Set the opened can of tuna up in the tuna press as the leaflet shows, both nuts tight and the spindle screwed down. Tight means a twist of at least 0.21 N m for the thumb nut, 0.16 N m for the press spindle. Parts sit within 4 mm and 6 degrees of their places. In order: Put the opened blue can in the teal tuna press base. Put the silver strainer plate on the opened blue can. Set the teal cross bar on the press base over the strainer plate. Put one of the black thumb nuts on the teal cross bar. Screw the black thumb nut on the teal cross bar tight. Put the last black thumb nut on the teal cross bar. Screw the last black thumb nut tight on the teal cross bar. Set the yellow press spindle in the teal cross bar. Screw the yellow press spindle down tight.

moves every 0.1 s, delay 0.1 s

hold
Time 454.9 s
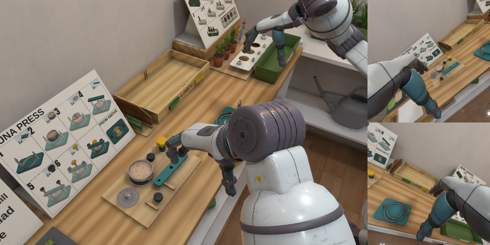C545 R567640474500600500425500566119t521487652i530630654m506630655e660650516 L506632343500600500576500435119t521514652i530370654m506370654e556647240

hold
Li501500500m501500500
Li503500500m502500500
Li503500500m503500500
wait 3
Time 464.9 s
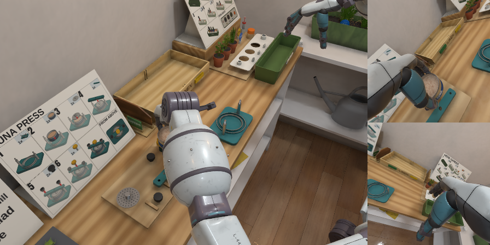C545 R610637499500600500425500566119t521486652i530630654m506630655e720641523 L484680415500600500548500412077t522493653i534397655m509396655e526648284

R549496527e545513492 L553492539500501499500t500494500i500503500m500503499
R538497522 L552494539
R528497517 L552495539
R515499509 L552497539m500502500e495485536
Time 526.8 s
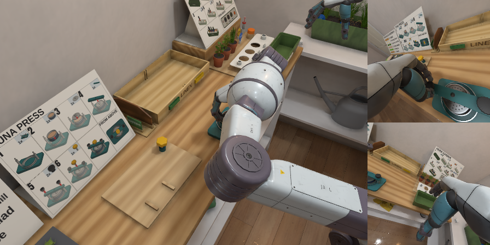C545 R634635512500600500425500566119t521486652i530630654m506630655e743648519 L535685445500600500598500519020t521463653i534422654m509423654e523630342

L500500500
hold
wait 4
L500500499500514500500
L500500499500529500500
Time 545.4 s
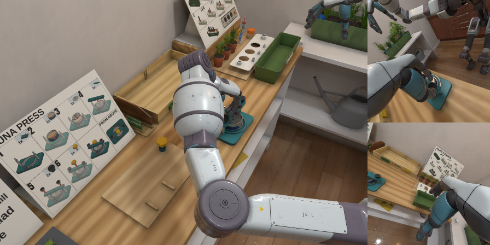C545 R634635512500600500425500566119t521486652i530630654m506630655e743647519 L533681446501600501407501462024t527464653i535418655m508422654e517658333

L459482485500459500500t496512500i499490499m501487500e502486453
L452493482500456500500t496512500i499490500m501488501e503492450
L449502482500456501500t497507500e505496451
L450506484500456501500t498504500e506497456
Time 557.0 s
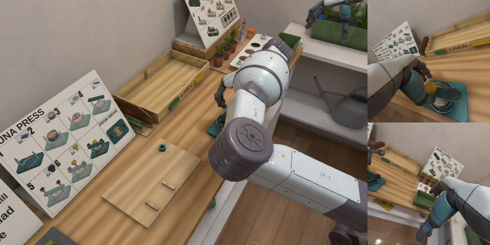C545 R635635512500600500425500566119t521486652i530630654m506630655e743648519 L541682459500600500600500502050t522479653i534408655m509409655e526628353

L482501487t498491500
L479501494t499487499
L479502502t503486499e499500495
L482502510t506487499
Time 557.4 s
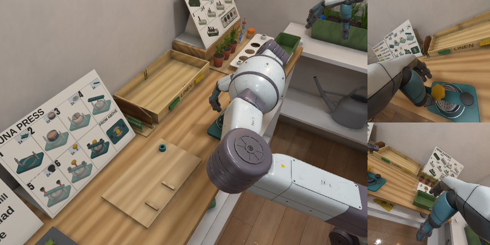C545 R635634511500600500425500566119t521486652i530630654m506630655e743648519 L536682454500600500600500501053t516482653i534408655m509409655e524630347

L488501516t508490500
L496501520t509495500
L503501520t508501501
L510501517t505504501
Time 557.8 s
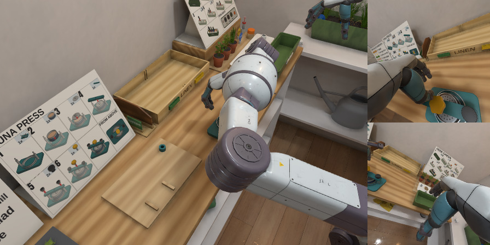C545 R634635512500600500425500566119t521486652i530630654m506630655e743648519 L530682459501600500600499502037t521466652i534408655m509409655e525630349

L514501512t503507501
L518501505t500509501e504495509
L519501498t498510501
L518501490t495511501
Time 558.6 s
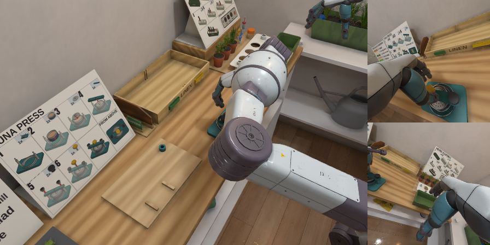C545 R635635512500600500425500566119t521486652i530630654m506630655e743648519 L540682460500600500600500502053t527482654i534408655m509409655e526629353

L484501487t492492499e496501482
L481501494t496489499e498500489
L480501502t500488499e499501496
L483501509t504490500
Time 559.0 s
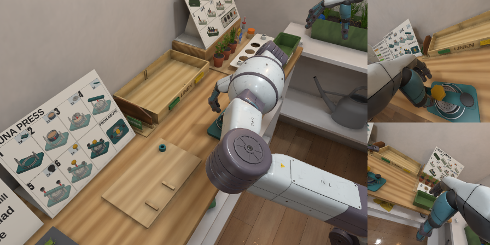C545 R634635512500600500425500566119t521486652i530630654m506630655e743648519 L535683454500600500600500502053t514482653i534408655m509409655e524630347

L488501515t507491500
L495501519t509494500
L502502520t510499501
L510502518t510504501
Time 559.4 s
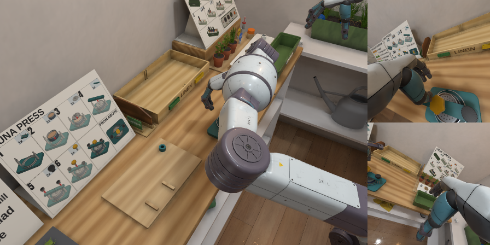C545 R634634511500600500425500566119t521486652i530630654m506630655e743648519 L530683458501600500600499502040t514469652i534408655m509409655e525630349

L516502513t508508502
L520501505t504510502e504495509
L520501498t500512502
L517501490t497511501
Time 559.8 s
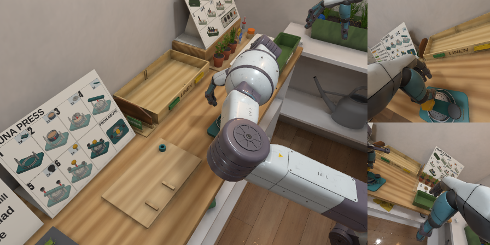C545 R634635512500600500425500566119t521486652i530630654m506630655e743648519 L535683465500600500600500502039t528468653i534408655m509409655e526630356

L513501485t494510501
L506501481t492507500
L498501480t491503500
L490501482t490498499
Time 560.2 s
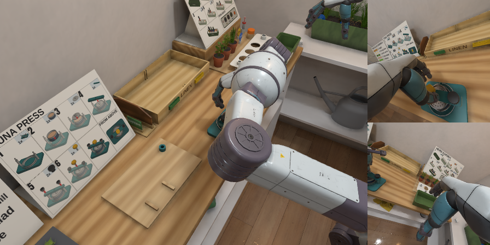C545 R635635512500600500425500566119t521486652i530630654m506630655e743648519 L540683461500600500600500502051t529480654i534408655m509409655e526629353

L484501487t491493499e496501483
L480501494t494489499e498500489
L480501502t499487499e499500495
L483501509t503487499
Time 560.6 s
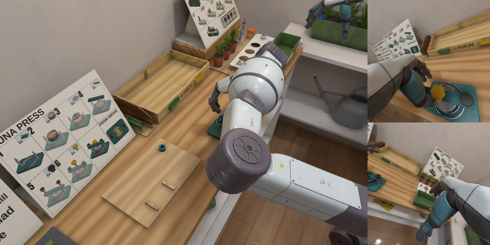C545 R634634512500600500425500566119t521486652i530630654m506630655e743648519 L535683455500600500600500502056t515485653i534408655m509409655e524630347

L487501515t507489500
L494501519t509493500
L502501520t510498501
L510501518t509502501
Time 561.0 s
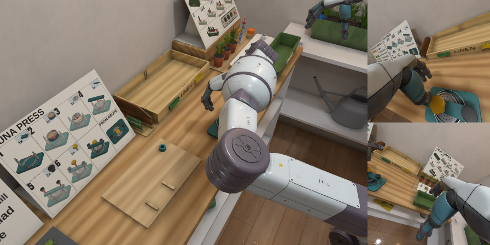C545 R634634511500600500425500566119t521486652i530630654m506630655e743648519 L530683458501600499600499502041t514470652i534408655m509409655e524631349

L516502513t508506502
L519502505t505509502
L520502498t501511502e503495504
L522501491t497512502
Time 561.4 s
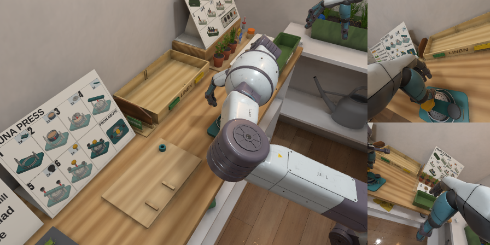C545 R634635512500600500425500566119t521486652i530630654m506630655e743648519 L535684465500600500600500502037t528466652i534408655m509409655e526631356

L526500485t494511501
L522500485t492509500
Lt493503500
Lt497498500
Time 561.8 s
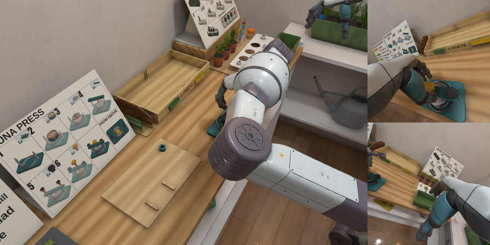C545 R635635512500600500425500566119t521486652i530630654m506630655e743648519 L544684460500600500600500502050t524479654i534408655m509409655e526629355

Lt499496500
hold
hold
L501499499
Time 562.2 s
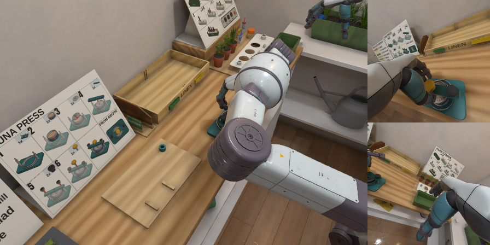C545 R634635512500600500425500566119t521486652i530630654m506630655e743648519 L544684460500600500600500502048t522477654i534408655m509409655e526629355

L501499499
hold
hold
L494500500
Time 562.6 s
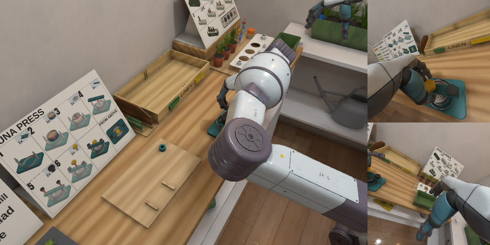C545 R634635512500600500425500566119t521486652i530630654m506630655e743648519 L544684460500600500600500502047t522476654i534408655m509409655e526629355

L488501499
L486501493
L487501487t500498500e496500483
L484501485t499494499e496500481
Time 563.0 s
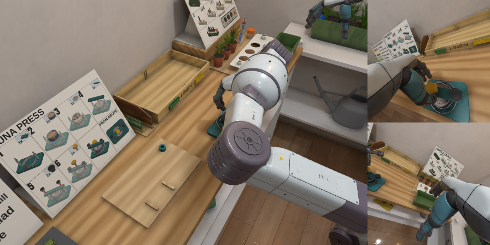C545 R635635512500600500425500566119t521486652i530630654m506630655e743648519 L541684458500600500600500502053t522482654i534408655m509409655e526630353

L481501489t499490499e496502484
L479502497t500487499e497503490
L479502506t503486499
L484502513t507487499
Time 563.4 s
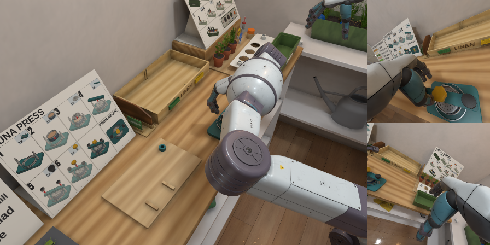C545 R634634511500600500425500566119t521486652i530630654m506630655e743648519 L534684454500600500600500501050t515479653i534408655m509409655e524630346

L490501518t509491499
L499501520t509498500
L506501519t507503501
L512501515t504506501
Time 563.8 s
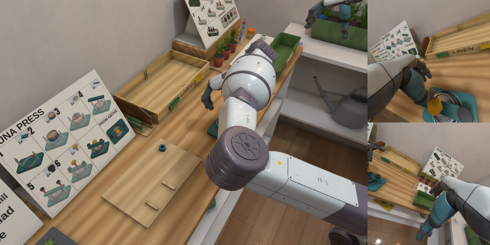C545 R634635512500600500425500566119t521486652i530630654m506630655e743648519 L530684461501600499600499502036t523465652i534408655m509409655e524631350

L517501510t502509501e505496515
L523501506t499510501e505495513
L527501502t497511502e505494511
L526501491t495510502
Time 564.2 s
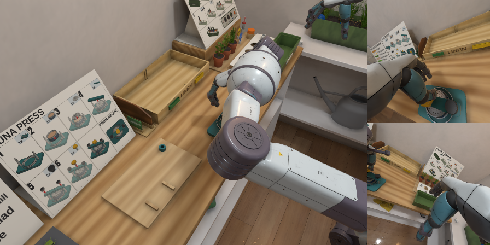C545 R634635512500600500425500566119t521486652i530630654m506630655e743648519 L537684465500600500600500502042t527471652i534408655m509409655e526630357

L520500481t495505501
L510500483t497500500
Lt498498500
hold
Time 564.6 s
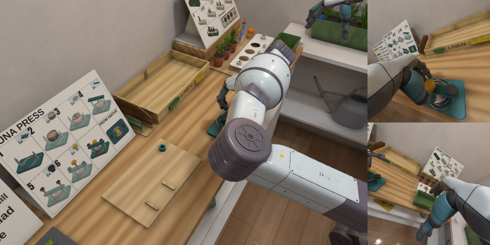C545 R634634512500600500425500566119t521486652i530630654m506630655e743648519 L544684459500600500600500502048t522477654i534408655m509409655e526629355

hold
hold
hold
L500500499500502500500t500494500i500504500m500504500
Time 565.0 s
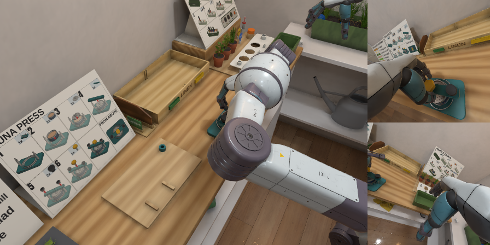C545 R634635512500600500425500566119t521486652i530630654m506630655e743648519 L544685460500600500600500502047t521476654i534408655m509409655e526629355

L500500499500504500500t500491500i500508500m500507500
L500500500500505500500t500493500i500510500
L500500500500506500500t500494500i500506500m501506500
L500500500500511500500t500498499i500502499m501502499
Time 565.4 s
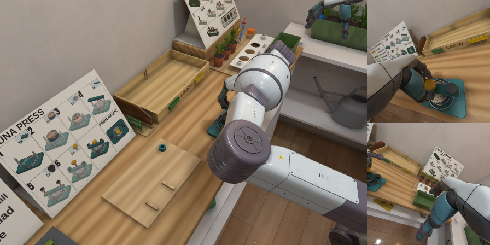C545 R634635512500600500425500566119t521486652i530630654m506630655e743648519 L544685460500600500600500497033t521469654i534416655m509415655e526630354

L501500500501518500500t501489497i499505498m500504498e495502480
L500500499501532500500t502479494i499510497m499509496
L500500499501545499500t502481495e488516453
L500500499501552499500t502480495i499511498
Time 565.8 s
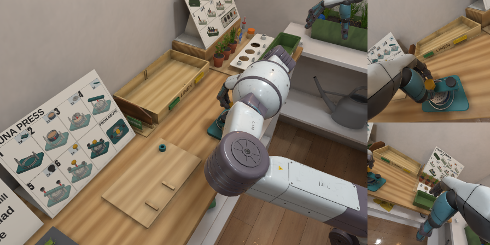C545 R634635512500600500425500566119t521486652i530630654m506630655e743648519 L544685460499600499593500463030t521467653i534416654m509416654e524631346

L500499499501552499500t502476493i498512497m500511496e490524454
L500499500501545499500t503474492i498514497m500512496
L500499500502537499500i498514496
L500499500502533498500e496519481
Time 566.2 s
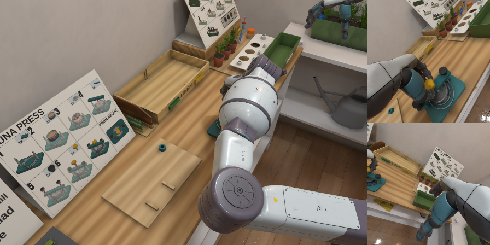C545 R634635512500600500425500566119t521486652i530630654m506630655e743648519 L544685459499600499549500413029t521467653i534417655m509417654e520640329

L500499500501532498500t503475492i498513496
L500499501500532499500
L500499501501532499500t503476493i498512497m500511496e497516497
L500499500501532499500
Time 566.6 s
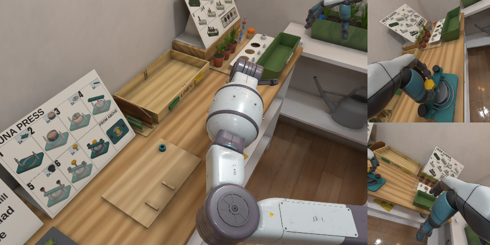C545 R634635512500600500425500566119t521486652i530630654m506630655e743648519 L544685459499600500505500400029t521467653i534417654m509417654e518647324

L500499500500532499500
L500499501500532499500
L500499501500532499500t502476493e498514517
L501499501500532500500m499510497
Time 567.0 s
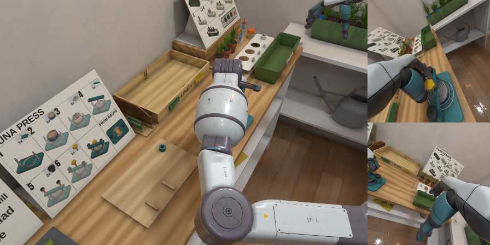C545 R634635512500600500425500566119t521486652i530630654m506630655e744647519 L544685459500600501460501408029t522467653i534417655m509417654e517654326

L501499501500532500500t501477493
L500499501499532500500e501508530
L500499501499531500500
L501499501499521500500
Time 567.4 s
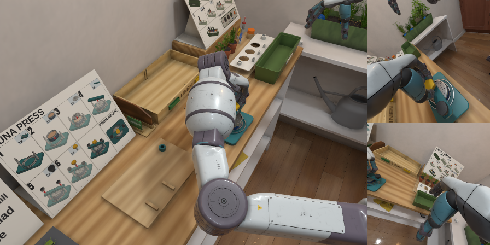C545 R634635512500600500425500566119t521486652i530630654m506630655e743648519 L544685459500600501428501431029t522467653i533417655m508417654e517659336

Lt501478494i499511497m500508497
Lt500478494
hold
L501499500500502500500t499479494
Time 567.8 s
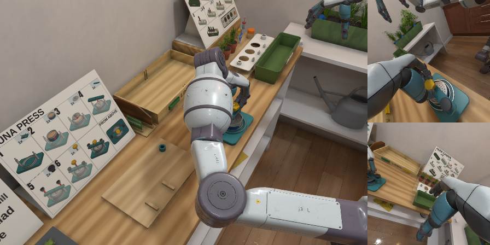C545 R634635512500600500425500566119t521486652i530630654m506630655e743648519 L544685459500600501416501445029t523467653i534417655m508418654e517661341

L501499500500512500500i499510497
L500499501500524500500e504499526
L501499501499531500500
L501499501499533501500
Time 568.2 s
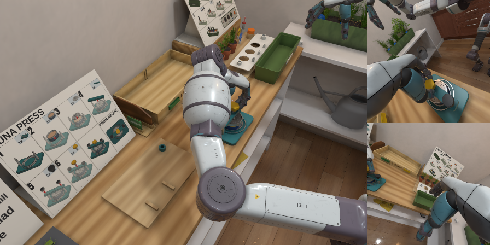C545 R634634512500600500425500566119t521486652i530630654m506630655e743647519 L544685459501600501406501465029t524467653i534417655m508418654e518661346

L501499501499534501500
L501499501499534501500t496478493i498511497e509497536
L501499500499534501500
L501499501499533501500e511484530
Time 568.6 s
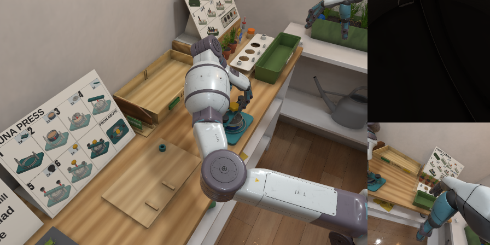C545 R634635512500600500425500566119t521486652i530630654m506630655e743648519 L544685460501600501400501505028t527467653i534417654m508418654e521662360

L501498501499523501500t492477493i499512497m501508497e509479520
R501502500e500501500 L500500499500489500500t488478493e496507491
Re498505501 L500501498500481500500t487478493
hold
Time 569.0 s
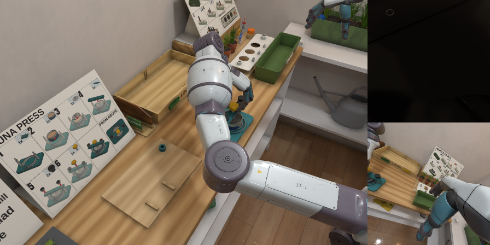C545 R635635512500600500425500566119t521486652i530630654m506630655e743648519 L543685459501600502402501519028t525466653i535418654m508417654e522659365

Li498510497m501511496
hold
L501501501500498501500t496489497i499505499m500506498
L501501501500492500500t500499500i500499500m499500500
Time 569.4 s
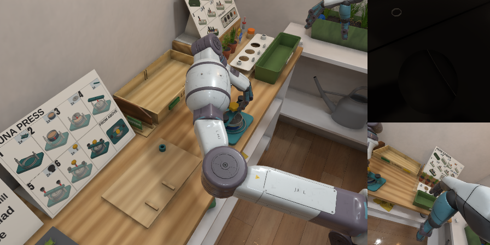C545 R634635512500600500425500566119t521486652i530630654m506630655e743649519 L543685459501600501401501516028t524466653i535418654m508417654e521662362

L501500501499489500500t500500499m500499500
L501499501499491500500t500500499i500499500m500499500
L500492501500495500500i500499500m500499500
L500479500500497500500t500499500i500499500m500498500e501488499
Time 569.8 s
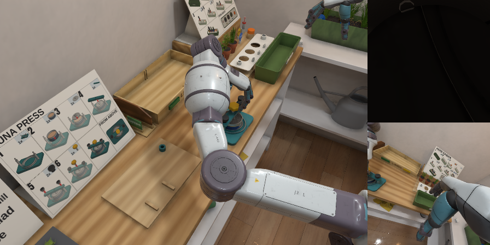C545 R634635512500600500425500566119t521486652i530630654m506630655e743649519 L544685460501600501400501504033t524469653i535416655m508415654e521662360

L503462497500488501500t500504500i500495500m500495500e500478491
Re499500500 L510448492499470501500t498508501i499491500m500492500e496471471
L518444485499458501500t498508501m501493500e494468454
L526451478499456500500m501497500e495471445
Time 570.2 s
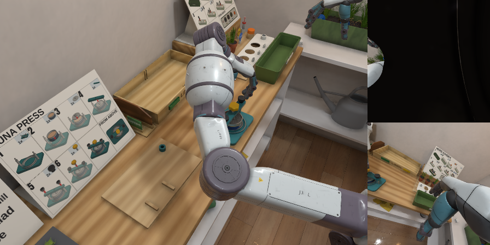C545 R634635512500600500425500566119t521486652i530630654m506630655e743648519 L545671459500600500401500485041t524472653i535411655m508410654e520654355

L528460478500464499500t499502500m501499500e498474450
L525473481500476499500
L517483488501488499500
L507493495501495499500
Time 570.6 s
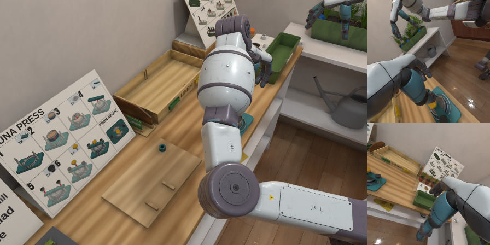C545 R635635512500600500425500566119t521486652i530630654m506630655e743649519 L557653449499600499422498437050t522477653i534407655m509407654e519643337

hold
R499500500
L500500500
hold
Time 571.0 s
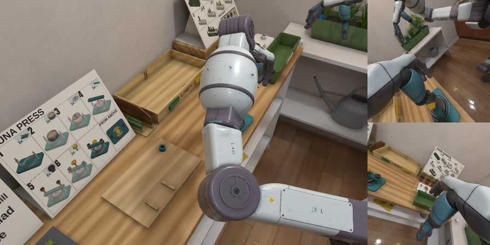C545 R634635512500600500425500566119t521486652i530630654m506630655e743649519 L558653449500600499424499435050t522477653i534407655m509407654e519643334

hold
hold
hold
hold
